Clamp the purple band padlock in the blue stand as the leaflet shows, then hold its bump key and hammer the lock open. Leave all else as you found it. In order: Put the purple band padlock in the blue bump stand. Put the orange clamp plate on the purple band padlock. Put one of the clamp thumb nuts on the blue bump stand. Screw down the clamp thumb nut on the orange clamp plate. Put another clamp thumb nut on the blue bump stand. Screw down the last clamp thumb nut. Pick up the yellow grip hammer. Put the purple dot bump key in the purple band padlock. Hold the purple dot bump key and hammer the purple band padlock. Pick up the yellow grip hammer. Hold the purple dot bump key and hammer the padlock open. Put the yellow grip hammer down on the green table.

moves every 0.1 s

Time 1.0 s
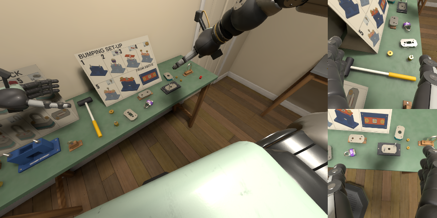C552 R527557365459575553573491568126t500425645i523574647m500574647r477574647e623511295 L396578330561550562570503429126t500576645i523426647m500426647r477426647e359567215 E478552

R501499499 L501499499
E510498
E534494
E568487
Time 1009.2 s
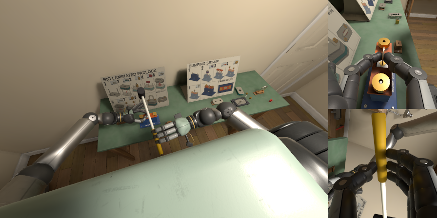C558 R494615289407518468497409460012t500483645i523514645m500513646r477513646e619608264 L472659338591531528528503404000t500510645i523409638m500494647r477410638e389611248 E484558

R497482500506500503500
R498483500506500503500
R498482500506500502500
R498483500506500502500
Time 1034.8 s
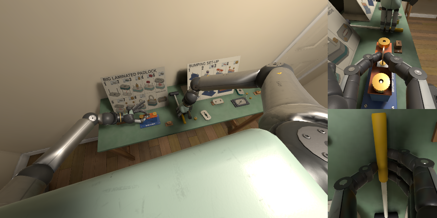C558 R536681351489599502404490474012t500485644i523515646m500515647r477514647e602569326 L473659337591531528528503404000t500510645i523409638m500494647r477410638e389611247 E484558

R505497500498500516500
R505496501497499518500
R506496501496499519500e522497483
R507496501496499520500e518498485
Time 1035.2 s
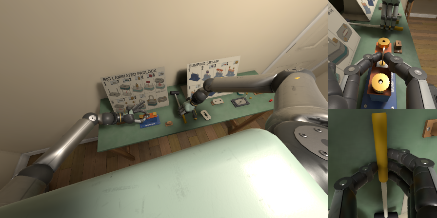C558 R537680352465594497410465474012t500485644i523515646m500515647r477514647e612568319 L472659337591531528528503404000t500510645i523409638m500494647r477410638e388611247 E484558

R507496501496499520500
R506496501496499519500
R506495501495500519500
R507494501494500519500
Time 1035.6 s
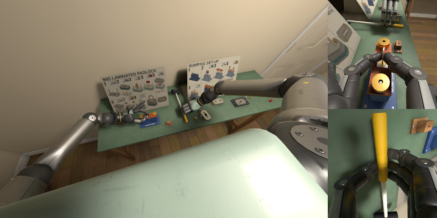C558 R540678352440579491424439477012t500485644i523515646m500515647r477514647e618569313 L472659337591531528528503404000t500510645i523409638m500494647r477410638e388611247 E484558

R507494501493500519500
R507493501492500519500
R506492500492500518500
R506492500492500518500
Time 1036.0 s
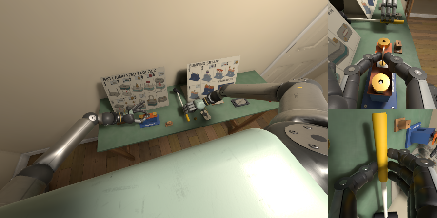C558 R542675353420558482444419485012t500485644i523515646m500515647r477514647e617574312 L472659337591531528528503404000t500510645i523409638m500494647r477410638e388611247 E484558

R506491501491500518500
R505489501490501517500
R505488501489502516500
R505488500489502517500
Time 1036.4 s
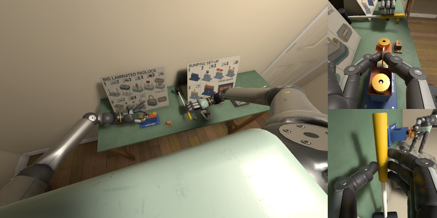C558 R545671354408533477466406500012t500485644i523515646m500515647r477514647e613582312 L472659337591531528528503404000t500510645i523409638m500494647r477410638e388611247 E484558

R504486500490502517500
R505483499492502517500
R505478489495501516500
R505474477498500514500
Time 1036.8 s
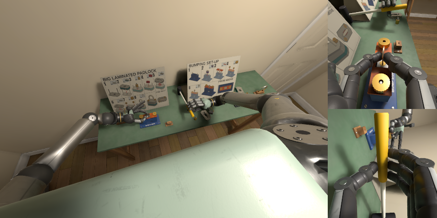C558 R547663353403506477490401513012t500485645i523516646m500515647r477513647e610589309 L472659337591531528528503404000t500510645i523409638m500494647r477410638e388611247 E484558

R505474466502499509500
R503477460505498504500
R502480460506497502500
R501482463506497502500
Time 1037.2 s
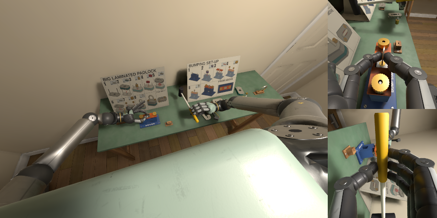C558 R549653337403499474499400508012t500485644i523516646m500515647r477513647e622582300 L472659337591531528528503404000t500510645i523409638m500494647r477410638e388611247 E484558

R501484467505497502500
R502486471504498501500
R502488474503498501500
R501489477503498501500
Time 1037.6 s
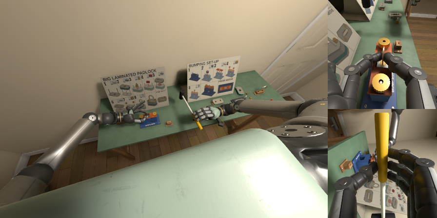C558 R550647325404499471500400503012t500485645i523516646m500515647r477513647e629575293 L472659337591531528528503404000t500510645i523409638m500494647r477410638e388611247 E484558

R500490482503498501500t500521490i500487495m500486494r500489495
R500492487503499501500
R500496492
R500498496
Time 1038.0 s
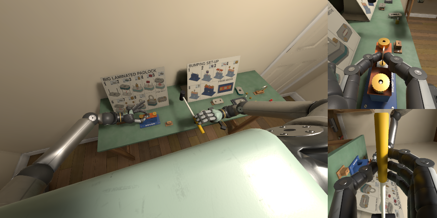C558 R550645319405499470501400499012t500485645i523516646m500514646r477513646e632571291 L472659337591531528528503404000t500510645i523409638m500494647r477410638e388611248 E484558

hold
hold
hold
hold
hold
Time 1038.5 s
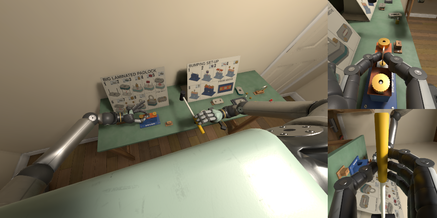C558 R550645319405499470501400500012t500485645i523516646m500514646r477513646e632571291 L472659337591531528528503404000t500510645i523409638m500494647r477410638e388611247 E484558

R498499499
hold
hold
hold
R491499493502499500500
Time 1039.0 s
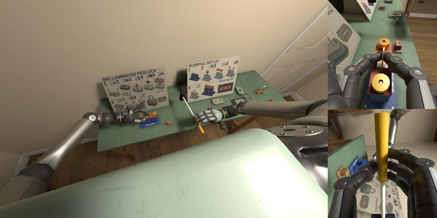C558 R550645319405499470501400500012t500485645i523516646m500514646r477513646e632572291 L472659337591531528528503404000t500510645i523409638m500494647r477410638e388611247 E484558

R482498488
R474497483503499501500
R468497480504499501500
R462497477504499501500r500490497
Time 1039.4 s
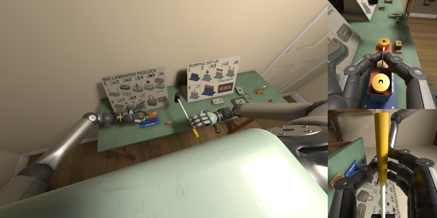C558 R539644313405499468502400496012t500485645i523516646m500514646r477513646e632573291 L472659337591531528528503404000t500510645i523409638m500494647r477410638e388611247 E484558

R459497475503500501500
R457496473504500501500e496507503
R457496472504499501500
R458495473504499501500
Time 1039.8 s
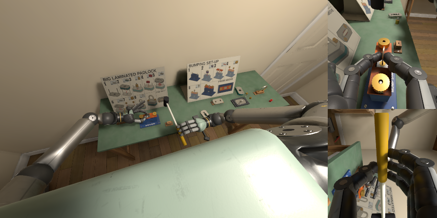C558 R521643302406499467504400491012t500485645i523516646m500514646r477513647e630576292 L472659337591531528528503404000t500510645i523409638m500494647r477410638e388611248 E484558

R460496474503500501500
R464498479
R467500484502500501500
R471502489
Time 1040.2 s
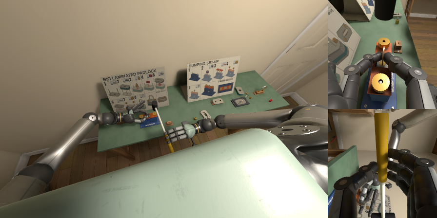C558 R505642293406499467505401489012t500485645i523516646m500514646r477513647e626584293 L472659337591531528528503404000t500510645i523409638m500494647r477410638e389611248 E484558

R475504492
R480504494
R485503495
R492501497
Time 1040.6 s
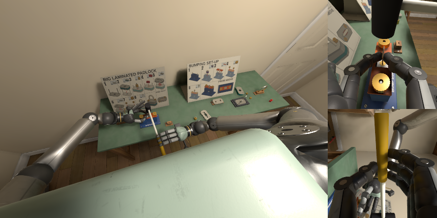C558 R496644291406499467505401488012t500485645i523516646m500514646r477513647e622590295 L472659337591531528528503404000t500510645i523409638m500494647r477410638e389611248 E484558

hold
hold
hold
hold
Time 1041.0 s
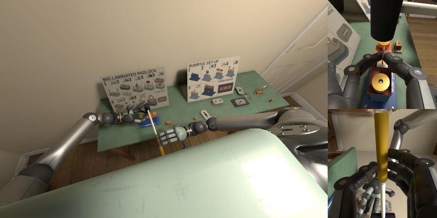C558 R495644291406499467505401488012t500485645i523516646m500514646r477513647e621591295 L472659337591531528528503404000t500510645i523409638m500494647r477410638e389611248 E484558

hold
R501499499
hold
hold
hold
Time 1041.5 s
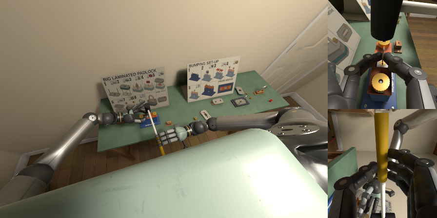C558 R496644291406499467505401488012t500485645i523516646m500514646r477513647e621590295 L472659337591531528528503404000t500510645i523409638m500494647r477410638e389611248 E484558

R497502498497501498500
R496504497494501497500
R497502497496500498500
hold
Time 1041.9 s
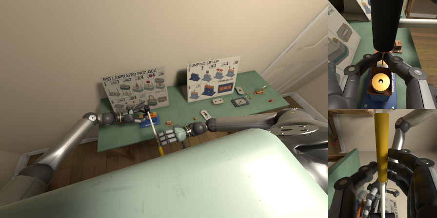C558 R495646290405500467502400494012t500485645i523516646m500514646r477513647e621592294 L472659337591531528528503404000t500510645i523409638m500494647r477410638e389611248 E484558

hold
hold
R500503499
R500506499
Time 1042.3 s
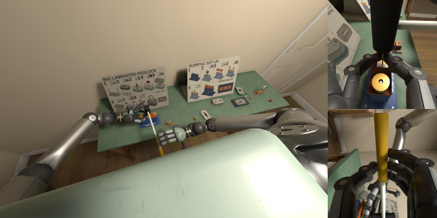C558 R494647290405500467502400494012t500485645i523516646m500514646r477513647e621592294 L472659337591531528528503404000t500510645i523409638m500494647r477410638e389611248 E484558

hold
hold
hold
R500503498500500500500
R500507499
